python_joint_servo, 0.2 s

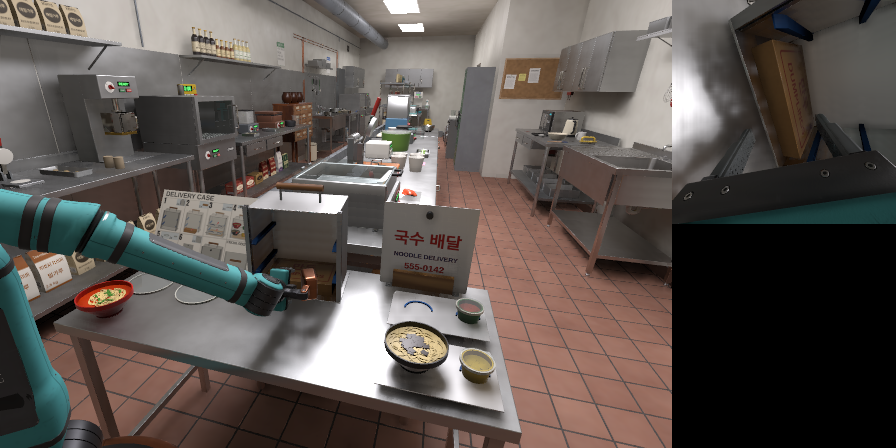R joints 62 -5 130 86 47 -25, 483 -437 76, 89 -11 -44, 43 -6 90, 85. Base. Camera -412 -630 634, 93 5 -36, 6 -100 1
arm.servo_j([1.075, -0.088, 2.276, 1.499, 0.824, -0.441])
arm.gripper.move(0.085)
base.move(0.000, 0.000, 0.000)

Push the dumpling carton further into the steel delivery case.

arm.servo_j([1.057, -0.083, 2.259, 1.495, 0.810, -0.421])
arm.gripper.move(0.045)
